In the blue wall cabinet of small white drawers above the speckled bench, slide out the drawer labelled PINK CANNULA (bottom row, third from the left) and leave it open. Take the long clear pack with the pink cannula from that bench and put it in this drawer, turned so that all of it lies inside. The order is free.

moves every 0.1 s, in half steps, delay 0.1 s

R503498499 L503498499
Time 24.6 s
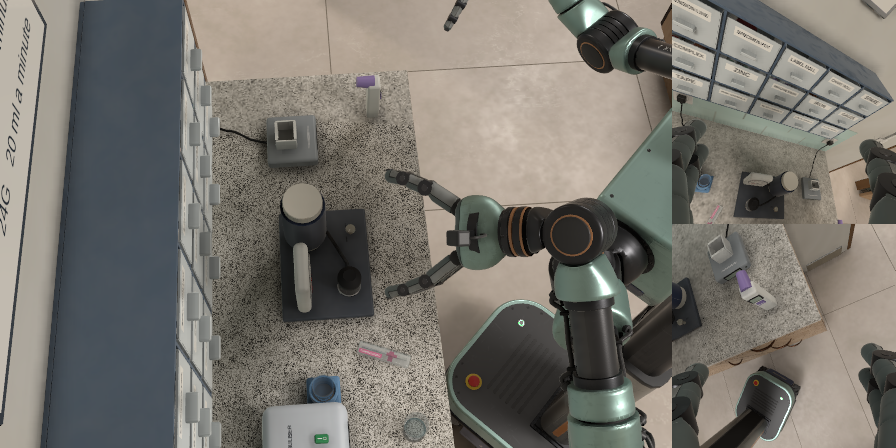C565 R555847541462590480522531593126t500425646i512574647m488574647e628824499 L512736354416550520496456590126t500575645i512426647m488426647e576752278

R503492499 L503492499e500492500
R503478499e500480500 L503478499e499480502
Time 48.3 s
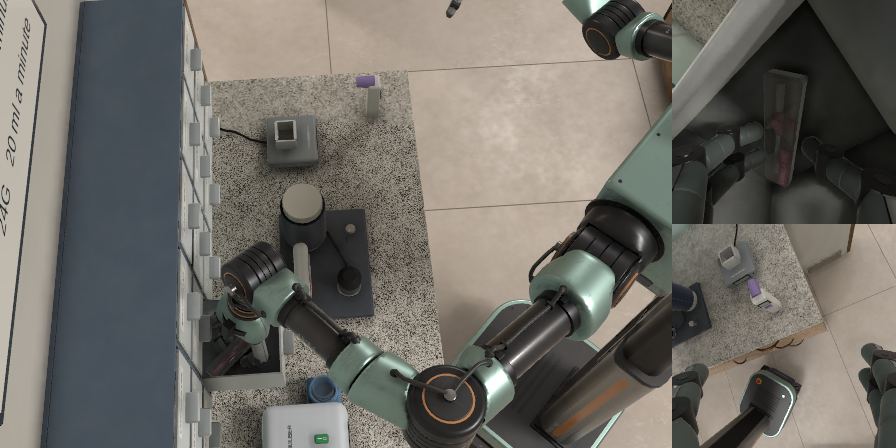C565 R555836541462590480522530593126t500425646i512574647m488574647e628813499 L452814337479596480576503435031t500524645i512474647m488477645e527752299

L512450503497502505500t500501500i500501499m500499500
L518436504495502504500t500502500i500501500m500499501
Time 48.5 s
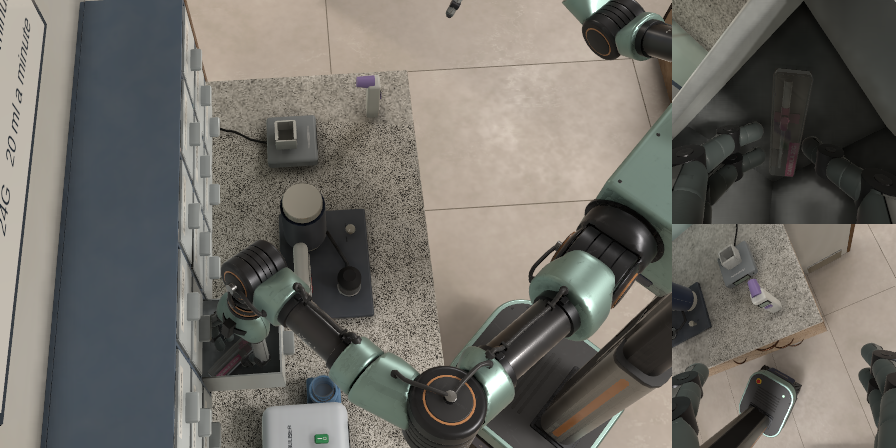C565 R555836541462590480523530593126t500425646i512574647m488574647e628813499 L452810337478595480576504435032t500524645i512475646m488476645e528752299

L522428506494502506500
L525428508495502504500
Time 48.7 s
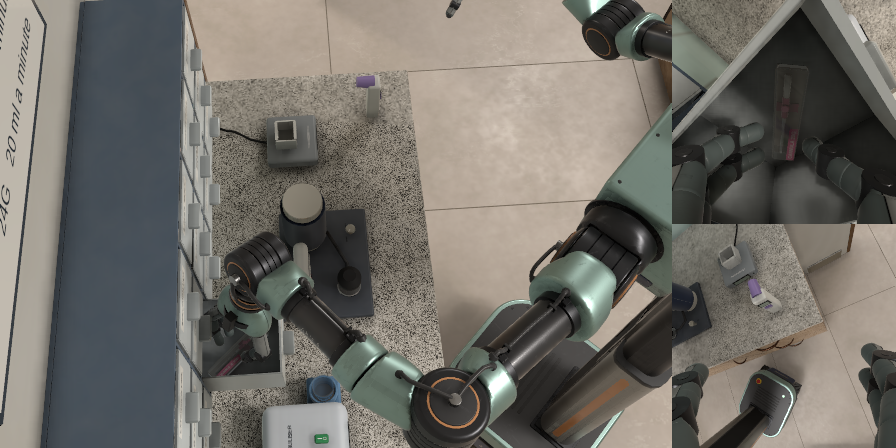C565 R555836541462590480523530593126t500425646i512574647m488574647e628813499 L454803338476595478575504434033t500526645i512475647m488476646e529749298

L530432509495502504500
L534436509495500504500
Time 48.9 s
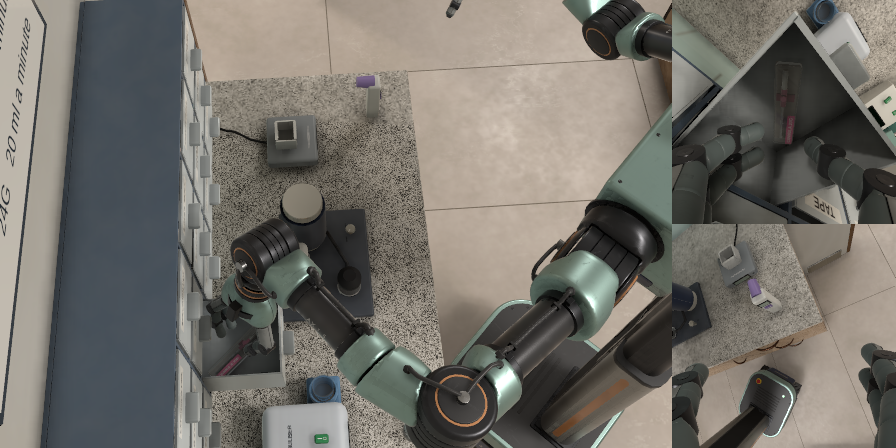C565 R555836541462590480523530593126t500425646i512574647m488574647e628813499 L455797339475594477575504433034t500526645i512475647m488475646e530745299

L542438512494500506500
L549442511493502508500m500499500
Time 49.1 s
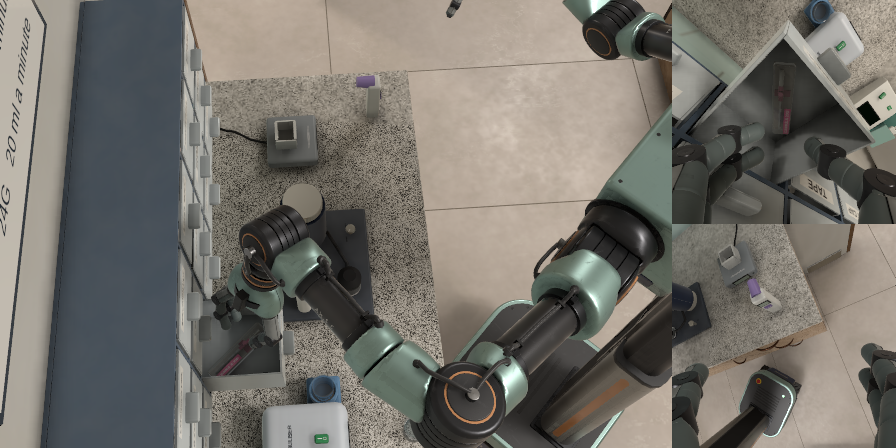C565 R555836541462590480523530593126t500425646i512574647m488574647e628813499 L459790340473593475574504433034t500526645i512475647m488475646e532742298

L562450510489502510500
L575460508483500516500
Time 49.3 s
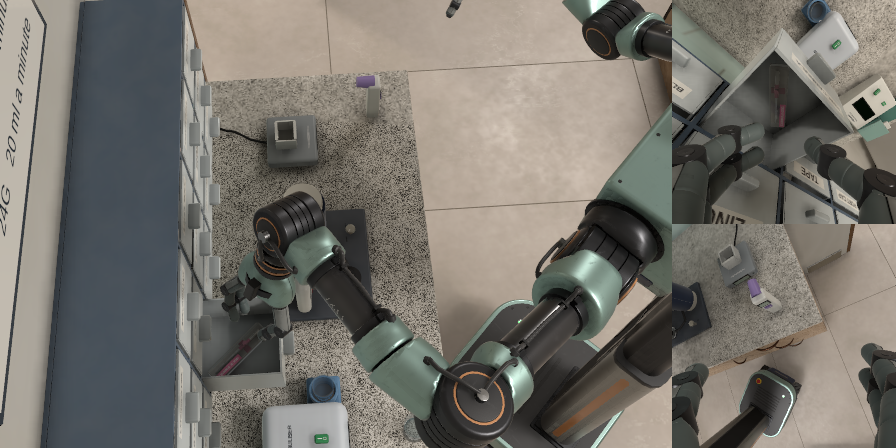C565 R555836541462590480523530593126t500425646i512574647m488574647e628813499 L463785341470592473574504432034t500526645i512475647m488475646e533744296

L577468505481500519500
L565474504484500518500
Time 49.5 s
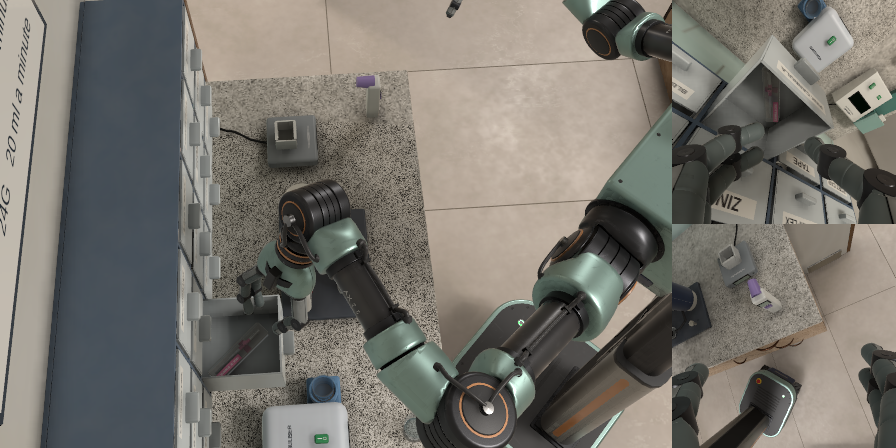C565 R555836541462590480522530593126t500425646i512574647m488574647e628813499 L471781342465588468573504432034t500526645i512475647m488475646e532751295

L544484501488498512500
L523494497
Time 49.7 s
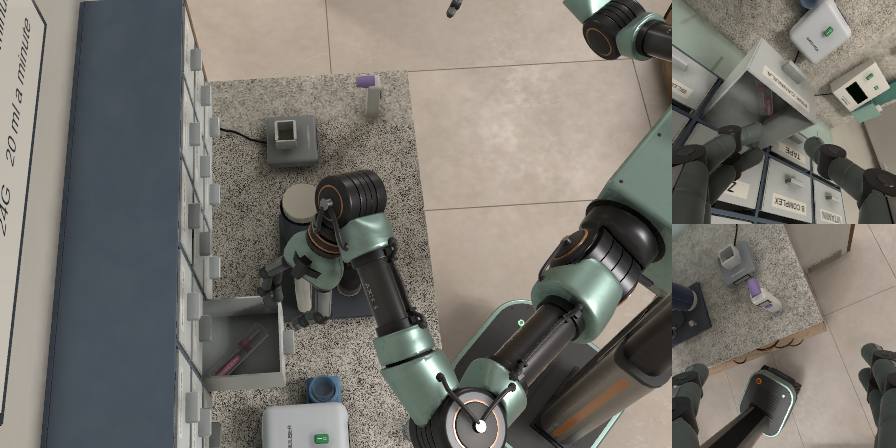C565 R555836541462590480523530593126t500425646i512574647m488574647e628813499 L476779343459584464573506432034t500526645i512475647m488475646e532753295

L511498497
L505500499500500500500
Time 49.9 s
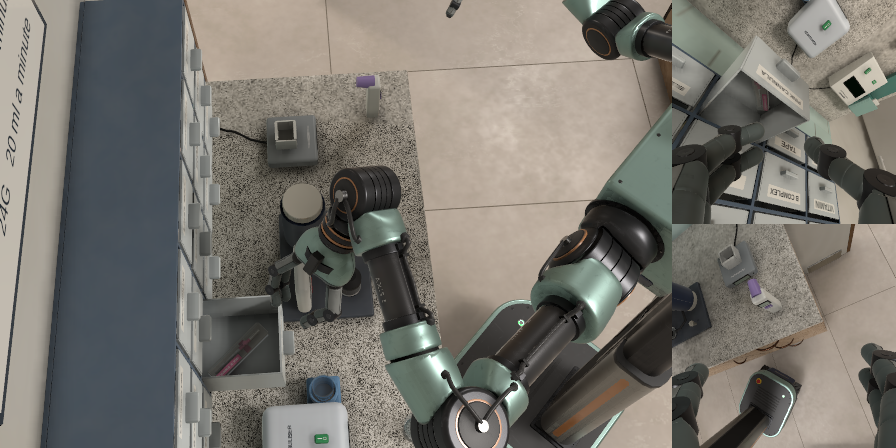C565 R555836541462590480523530593126t500425646i512574647m488574647e628813499 L477778343459583462573505432034t500526645i512475647m488475646e532751295

hold
hold
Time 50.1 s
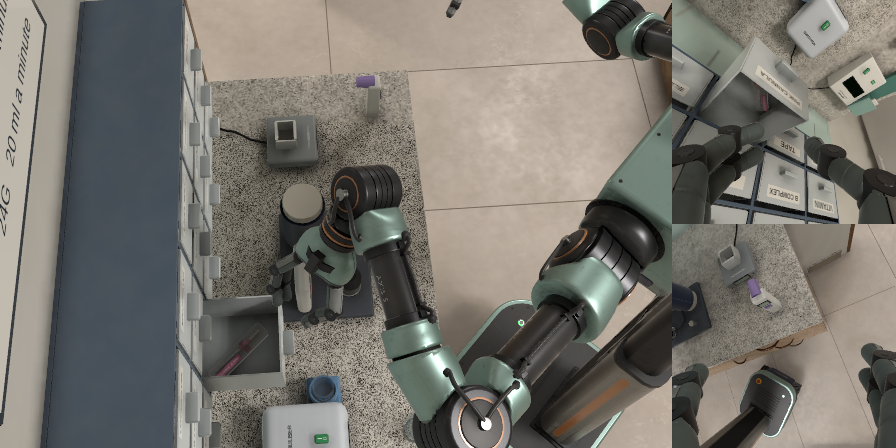C565 R555836541462590480522530593126t500425646i512574647m488574647e628813499 L478778343459582461573505432034t500526645i512475647m488475646e532751295

hold
hold
hold
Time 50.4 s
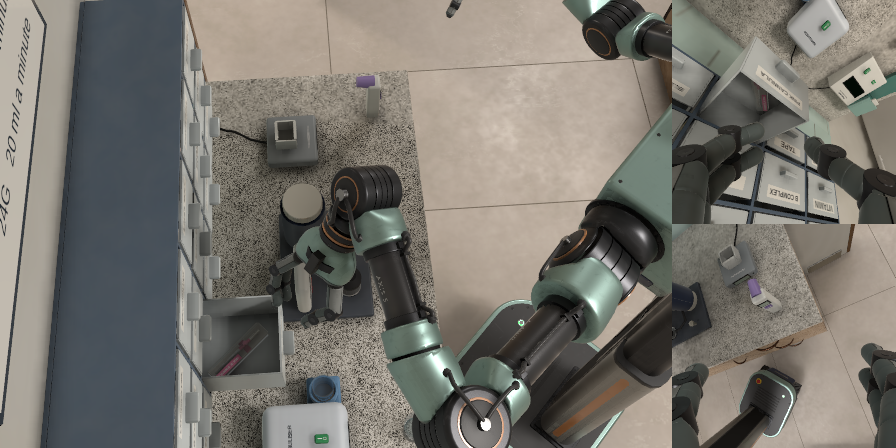C565 R555836541462590480523530593126t500425646i512574647m488574647e628813499 L477778343459583462573505432034t500526645i512475647m488475646e532751295

L505498496
hold
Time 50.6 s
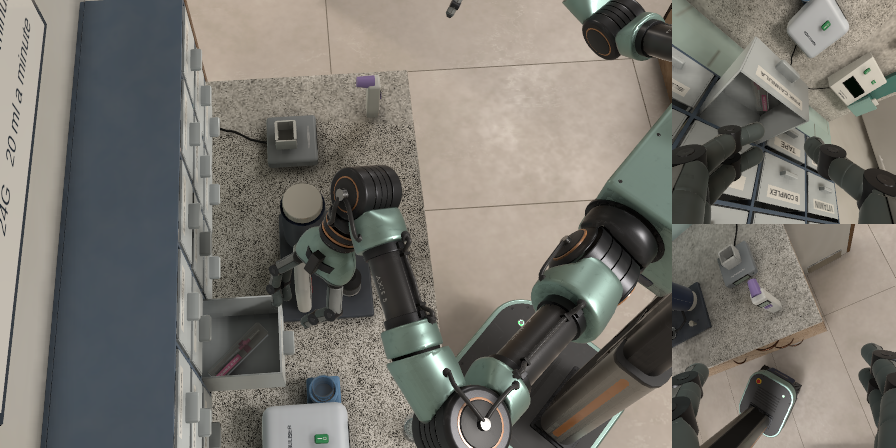C565 R555836541462590480523530593126t500425646i512574647m488574647e628813499 L477778343459583462573505432034t500526645i512475647m488475646e532751295

hold
hold
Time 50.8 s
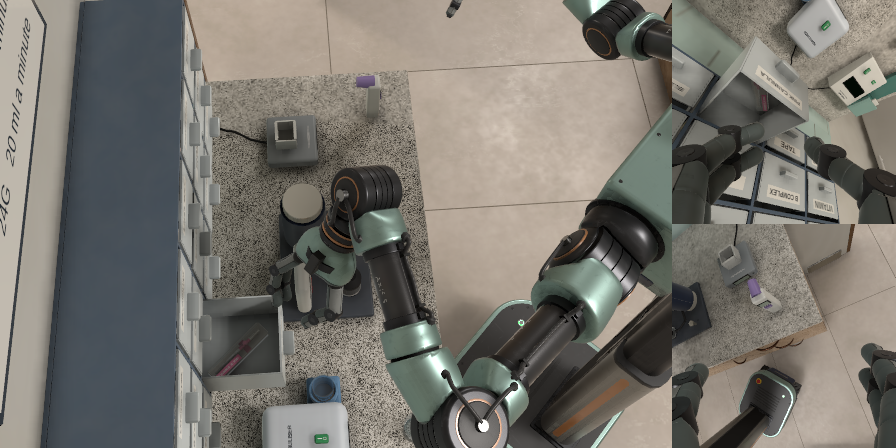C565 R555836541462590480523530593126t500425646i512574647m488574647e628813499 L477778343459583462573505432034t500526645i512475647m488475646e532752295

hold
hold
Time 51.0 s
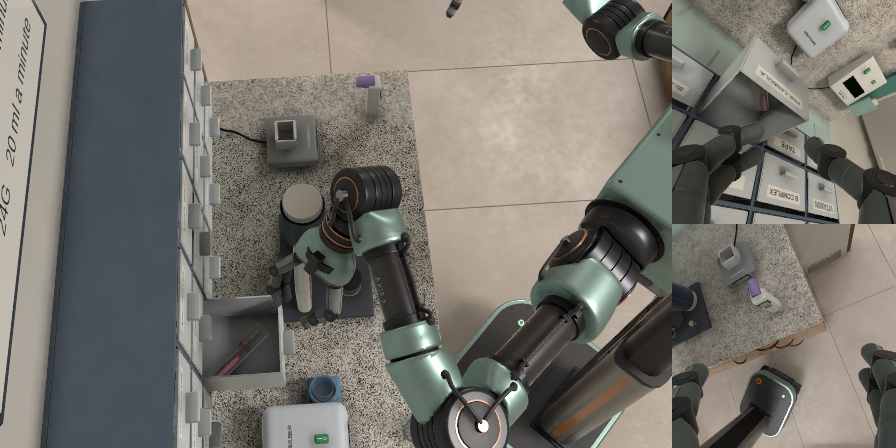C565 R555836541462590480523530593126t500425646i512574647m488574647e628813499 L477778343459583462573505432034t500526645i512475647m488475646e532752295

hold
hold
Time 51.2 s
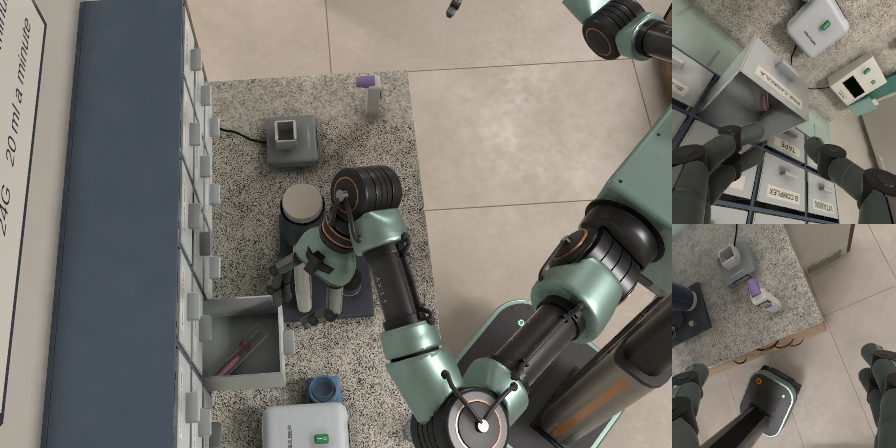C565 R555836541462590480523530593126t500425646i512574647m488574647e628813499 L477778343459583462573505432034t500526645i512475647m488475646e532752295

hold
hold
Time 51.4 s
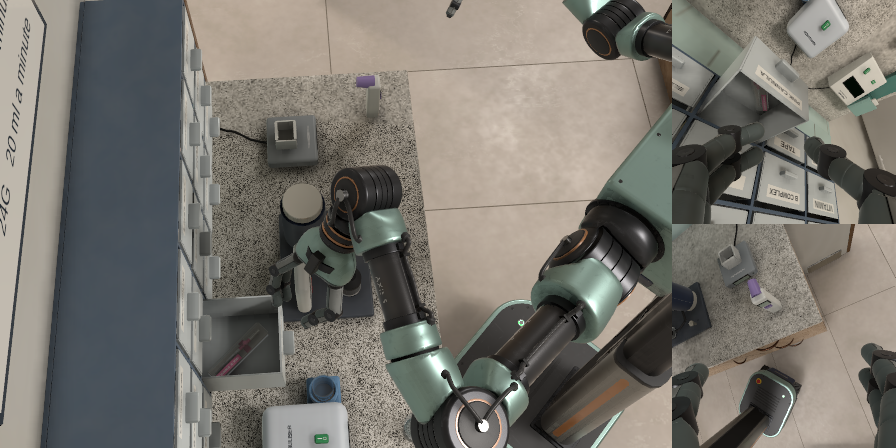C565 R555836541462590480523530593126t500425646i512574647m488574647e628813499 L477778343459583462573505432034t500526645i512475647m488475646e532752295

done
